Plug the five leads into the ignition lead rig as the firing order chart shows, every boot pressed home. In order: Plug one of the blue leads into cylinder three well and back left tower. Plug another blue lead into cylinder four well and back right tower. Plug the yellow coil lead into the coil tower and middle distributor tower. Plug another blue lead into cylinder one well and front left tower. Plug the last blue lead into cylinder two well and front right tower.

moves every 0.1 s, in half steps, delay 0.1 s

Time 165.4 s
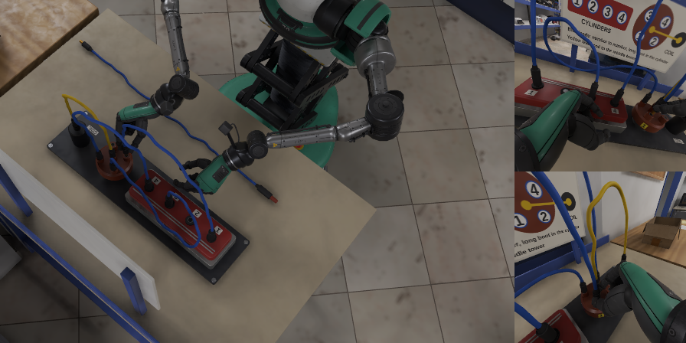C565 R448858424479577439403491523003t515534625i516559627m507545562r490544555l478542550e475818531 L485869409424560526532501595015t515474624i515432626m507456574r490460566l479461560e611832439

R500502500
R498506498
R498508498
R500508500
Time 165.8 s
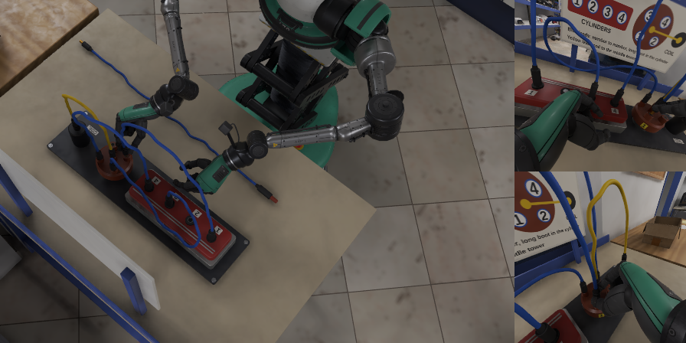C565 R448859423479577439403491523003t516534625i516559627m507545562r490544555l478542550e475819531 L485869409424560526532501595015t515474624i515432626m507456574r490460566l479461560e611832439

R500508500
R500508500e504496498
Rt502520493i503482494e502498500
R502506500500500500500t502523491i504478492
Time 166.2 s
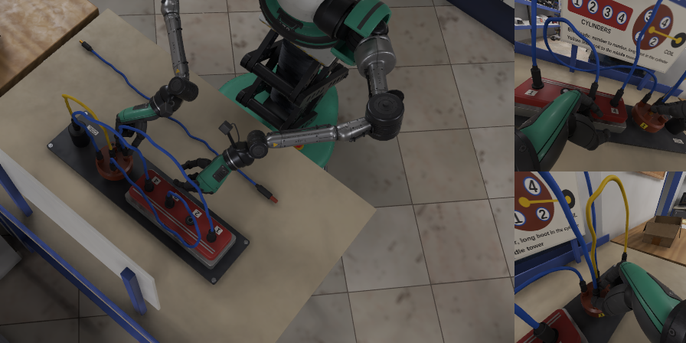C565 R448860424478576439403491523003t517534625i515559627m507545562r490544555l478542550e475818531 L485869409424560525532501595015t515474624i515432626m507456574r490460566l479461560e611832439

Rt501519493i503481493
Rt501522492i503477491
Rt502524490i504474489
Rt503527488i506471487
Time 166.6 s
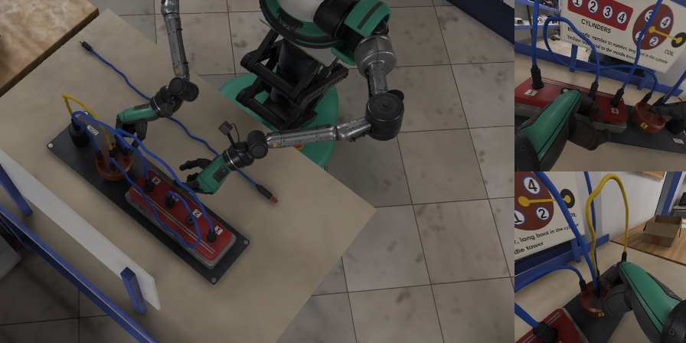C565 R448860424478576439403491523002t516535625i515560627m507545562r490544555l478542550e475818531 L485869409424560526532501595015t515474624i515432626m507456574r490460566l479461560e611832439

R500502498t503530486i506468485
Rt503531485i507467484
Rt503532485i507466483
hold
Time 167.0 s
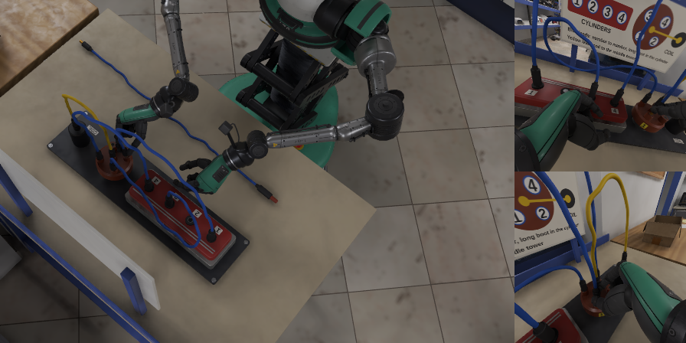C565 R448860424478576439403491523002t516535624i515559627m507545562r490544555l478542550e475819531 L485869409424560526532501595015t515474624i515432626m507456574r490460566l479461560e611832439

hold
R504506500
R504512500
R504518500
R504522500
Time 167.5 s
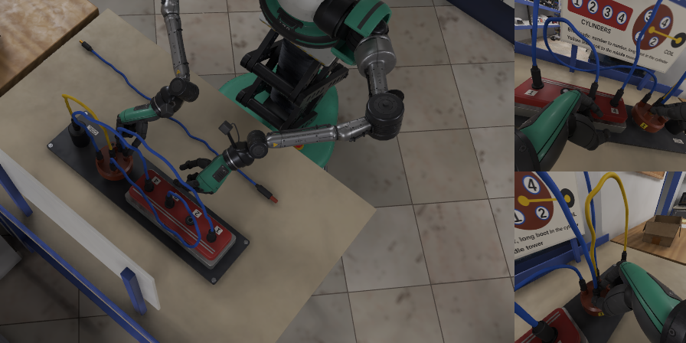C565 R448862424478576439403490523002t516536624i515559627m507545562r490544555l478542550e475819531 L485869409424560525532501595015t515474624i515432626m507456574r490460566l479461560e611832439

R502524498e494516499
R502528498e492522499
R502530496e492522499
R500526496t502531486i507465482
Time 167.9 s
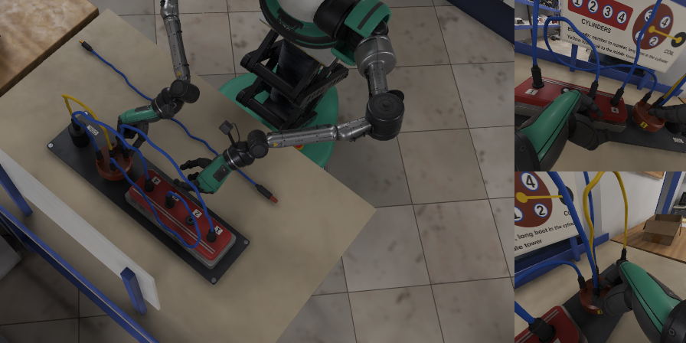C565 R448863424478575438403490523002t517536624i516560627m507545562r490544555l478542550e474821531 L485869409424560525532501595015t515474624i515432626m507456574r490460566l479461560e611833439

hold
hold
hold
hold
hold
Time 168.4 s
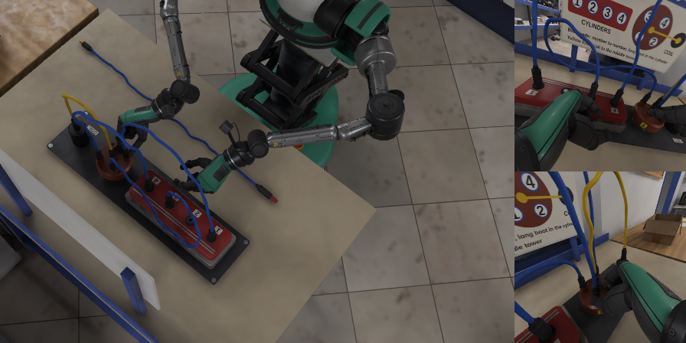C565 R448863424477575438403490523002t518536624i516559627m507545562r490544555l478542550e473822531 L485869409424560525532501595015t515474624i515432626m507456574r490460566l479461560e611833439

hold
hold
hold
hold
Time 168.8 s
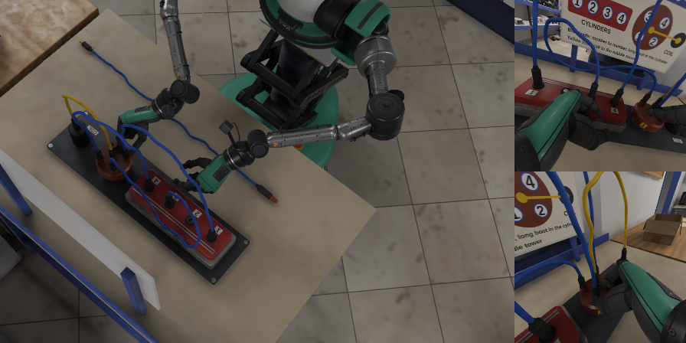C565 R448863424477575438403490523002t518536624i516559627m507545562r490544555l478542550e473822531 L485869409424560525532501595015t515474624i515432626m507456574r490460566l479461560e611833439

R502518496
R502512496
R502506496
R502500498
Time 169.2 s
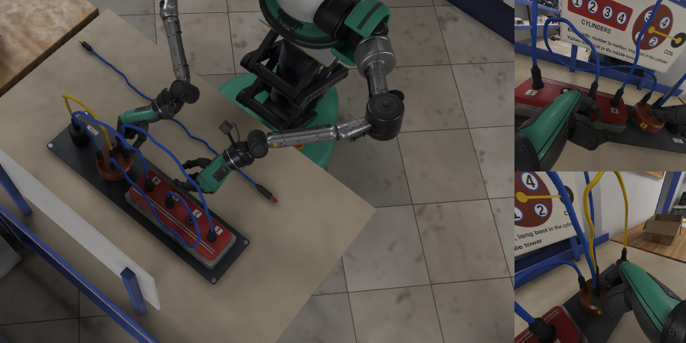C565 R448863424478576439403490523002t517535624i516559627m507545562r490544555l478542550e473822531 L485869409424560525532501595015t515474624i515432626m507456574r490460566l479461560e611833439

R502498498
R502494498
hold
hold
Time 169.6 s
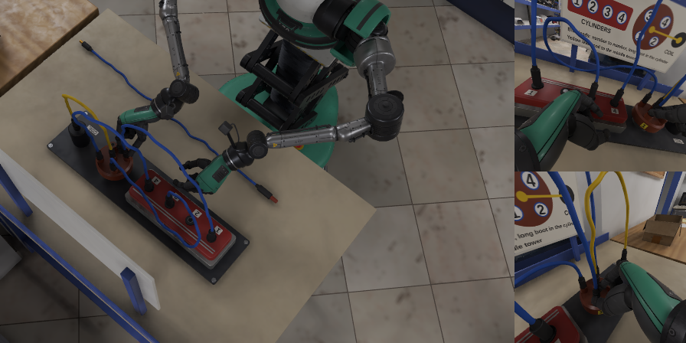C565 R448863424478577439403490523002t516535625i515559627m507545562r490544555l478542550e474822531 L485869409424560526532501595015t515474624i515432626m507456574r490460566l479461560e612833439

hold
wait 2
Rt502517494i503482493
Rt501500500i500499500
Rt500499500i500501500
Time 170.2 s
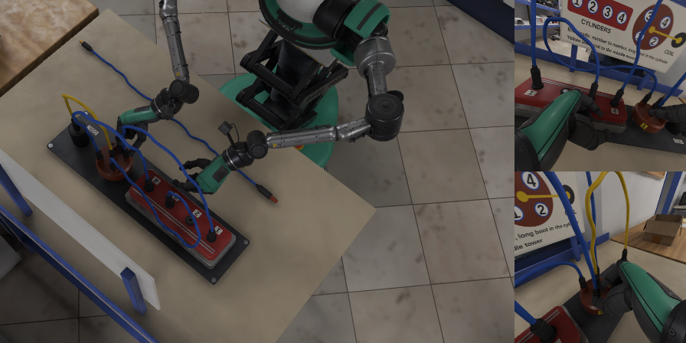C565 R448863424478576439403491523003t516535625i515560627m507545563r490544555l478542550e474822531 L485869409424560526532501595015t515474624i515432626m507456574r490460566l479461560e612833439

Rt500499500i500501500
Rt500498499i500501499
Rt500497500i500501499
Rt500493500i499506499m500499504r500498504l500499503
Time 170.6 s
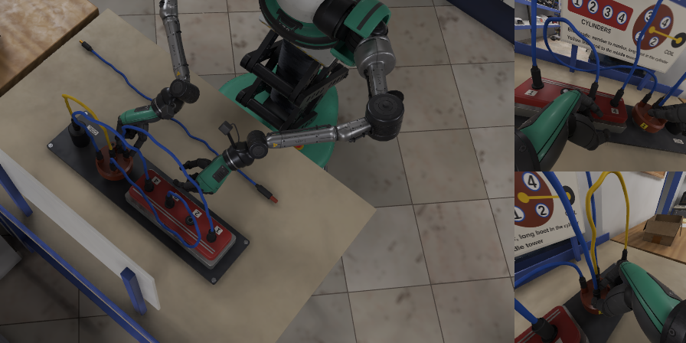C565 R448862424478576439403491523007t515532624i515563627m507545563r490544555l478542550e474821531 L485869409424560526532501595015t515474624i515432626m507456574r490460566l479461560e612833439

Rt500493500i500508498
Rt500496500i500505499m500499508r500498507l501498506
Ri500501500m500500505r500500504l500499503
R503490510t500497500i500501501m500500506r500500503 Lt500503500i500498500
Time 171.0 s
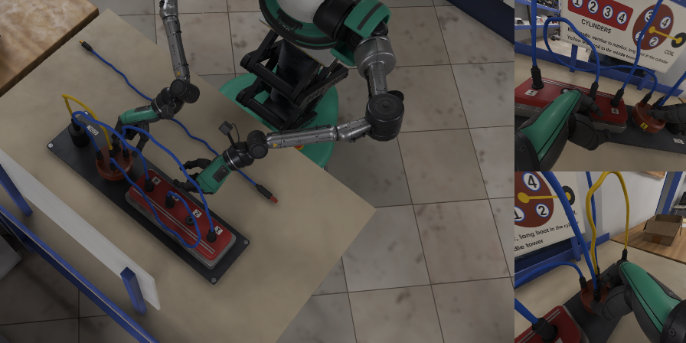C565 R449862424478576439403491523016t515526625i515570625m507543569r490541562l479540556e474821531 L485869409424560526532501595015t515474624i515432626m507456574r490460566l479461560e612833439

R508470529502498500500i500501500m500499503r500500502l500500502 L504500500500500498500
R506460547506496502500t500498500m499500502r500500502 L510498501497500494500
R497468554512494503500m499500501r500500502e480468546 L516496501493502487500
R487486557520490504500l500500501e480472548 L524498502488504481500
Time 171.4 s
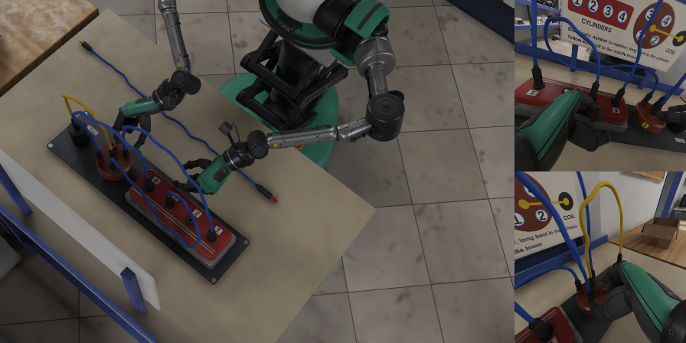C565 R449857430479578441403489520019t515523625i515571625m506543573r490541564l478540558e470816538 L487869408426563525532501595018t515477624i515430626m507456574r490460566l479461560e612831439

R477500558526486506500m500500501r500499501 L530500501484506475500
R473510560530482506500r500499501l501500501 L534502501484506471500
R471512562530482506500 L536498499482506470500
R471512562530484506500 L538498501482506470500e507472509
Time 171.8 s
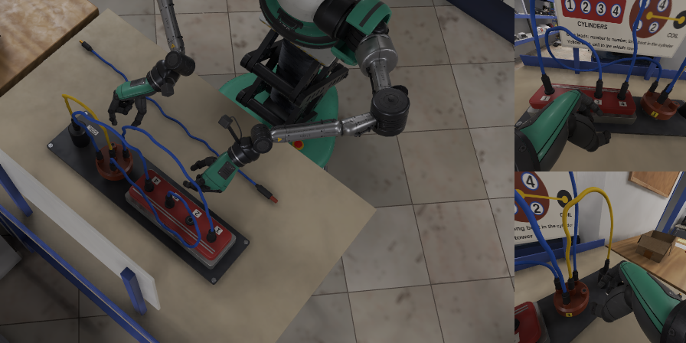C565 R445857443481587454402482507019t515523625i515571625m506543574r490540566l479540559e464814549 L494870409440578520536504593019t515477624i515430626m507456574r490460566l479461560e614826440

R473510562529484508500l500499501 L538498501482506470500e507474509
R473508562529482508500e486494547 L536498501482506470500e503474506
R471516562532482507500e486498545 L536506501483506468500e501482506
R471508558530482506500e490492545 L534494499482508470500e501476508
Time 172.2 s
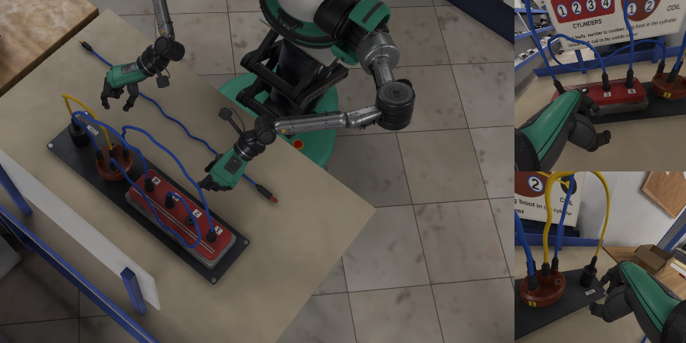C565 R438860457480593471404476489019t515523625i515571625m506543574r490540566l479539560e461812560 L502870408460591511542507591019t515477624i515430626m507456574r490460566l479461560e616821442

R473514562530484506500 L536500501482506470500
R473512562530484506500 L536500501482506470500
R473512560530482506500 L536500501482506470500
R473514560530482506500 L536502501482506470500
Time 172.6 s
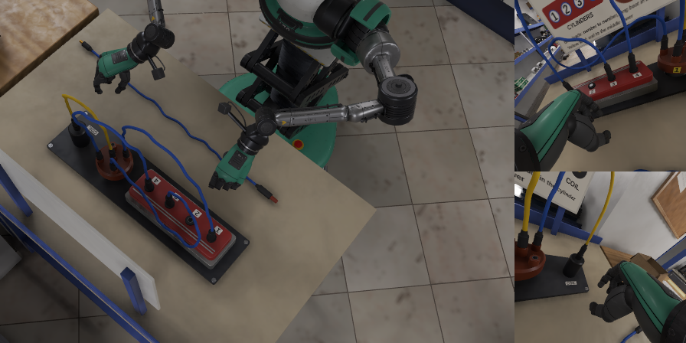C565 R432863471477597489407475472019t515523625i515571625m506543574r490540566l479539560e458813569 L511871408481598501548509587019t515477624i515430626m507456574r490460566l479461560e616818443

R473512560529484508500 L534502503482506470500
R473512562529484508500e488520543 L534502501483506468500
R475512560530482506500e488524543 L536502501483506468500e493478509
R475516562530482506500e488530543 L536504501482506470500e495478510
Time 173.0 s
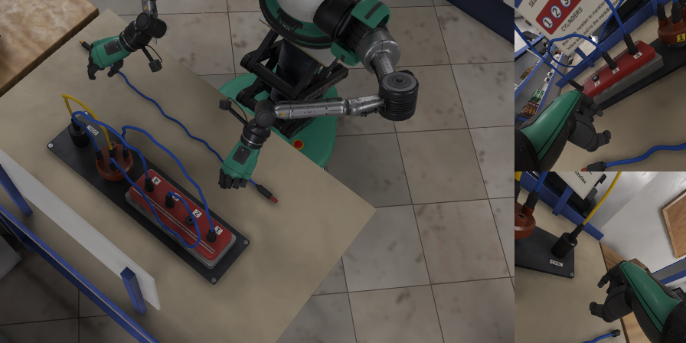C565 R426866485471596507414477455019t515523625i515571625m506543574r490540566l479539560e455817579 L519871408503599489554508584019t515477624i515430626m507456574r490460566l479461560e615814445

R473514562530482506500e490530543 L536502501482506470500
R473514562530484506500 L536504501482506470500
R473514560529484508500e496526542 L536504501482506470500e498504498
R475514560529482508500e496530542 L536502501482506470500e500508496
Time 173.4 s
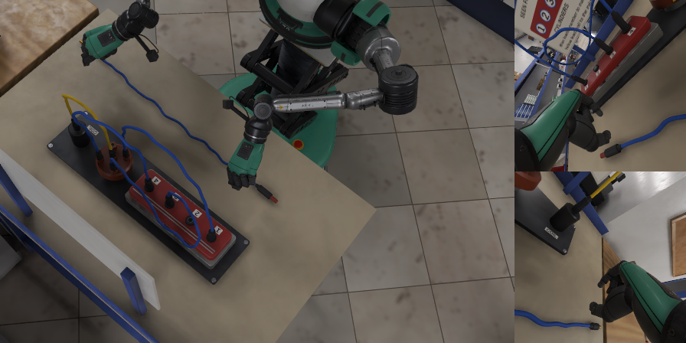C565 R419869498464590523422484440019t515523625i515571625m506543574r490540566l479539560e454823589 L528872408524594476559506581019t515477624i515430626m507456574r490460566l479461560e615812446

R475516562532482507500 L538504501482506470500e498504498
R475514560530484506500 L536504501482506470500e498504498
R477514556526486506500e501534538 L532506501484504473500e498508496
R482510545522488506500 L526504500488504479500
